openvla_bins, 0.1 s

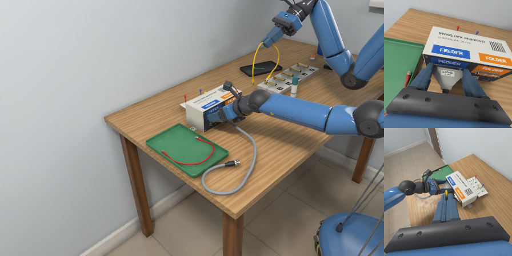R 269 -307 1113, -71 69 10, -37 -50 78, 4. L 100 -53 1166, -51 14 85, 75 -41 52, 68. Base. Camera 681, -6 -83 -56

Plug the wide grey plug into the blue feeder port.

128 128 128 128 128 128 0 132 131 125 127 130 126 158 128 128 128
